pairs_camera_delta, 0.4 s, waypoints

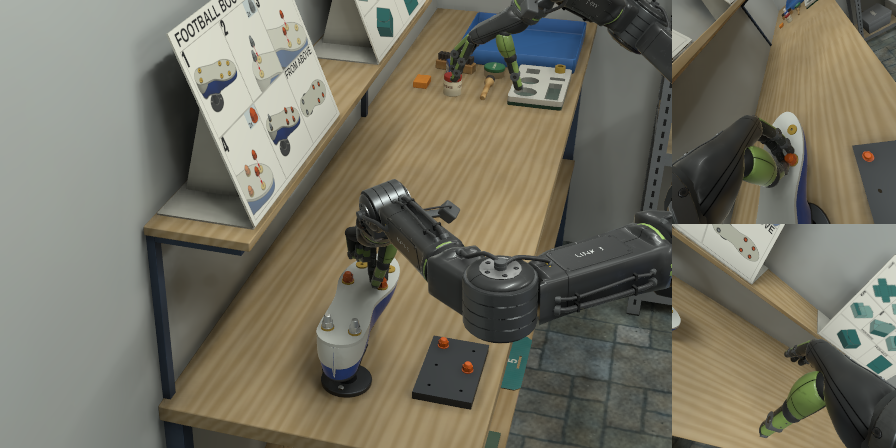R 272 -262 1899, 0 87 49, -92 -19 34, 96, tips 15 -12 123, 21 106 124, 4 106 125, -13 107 122, -28 104 102. L 72 90 1725, -1 87 50, 13 50 -86, 0, tips 7 -40 122, 25 -58 126, 6 -52 123, -10 -43 56, -22 -41 51. Base. Camera 1074, 0 -87 -49

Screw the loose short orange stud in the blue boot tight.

R: position x=+1 y=-1 z=+0 rotation rx=+0.0 ry=+0.0 rz=+0.1 | L: position x=+4 y=+0 z=+0 rotation rx=-0.3 ry=+1.8 rz=+0.2 thumb thumb_x=+10 thumb_y=-19 thumb_z=-7 index index_x=-3 index_y=+14 index_z=-5 middle middle_x=+0 middle_y=+6 middle_z=-3 ring ring_x=+0 ring_y=+0 ring_z=+0 little little_x=+1 little_y=+0 little_z=+1 | base forward=+0 left=+0 turn_left=+0.0
